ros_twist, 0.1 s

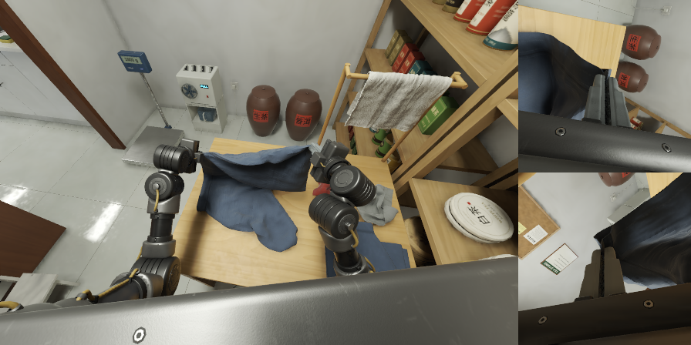R 519 -220 1116, 92 8 -38, -38 34 -86, 2. L 632 178 1001, 70 -11 -71, 67 -25 70, 3. Base. Head -6 54. Camera 128 -7 1557, 58 -6 -81, -10 -100 0

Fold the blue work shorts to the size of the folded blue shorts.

right_twist: {linear: {x: 0.000, y: 0.000, z: 0.000}, angular: {x: 0.00, y: 0.00, z: 0.00}}
right_gripper: {position: 0.001}
left_twist: {linear: {x: 0.000, y: 0.000, z: 0.000}, angular: {x: 0.00, y: 0.00, z: 0.00}}
left_gripper: {position: 0.000}
cmd_vel: {linear: {x: 0.000, y: 0.000}, angular: {z: 0.00}}
head: {pan: 0.00, tilt: 0.00}
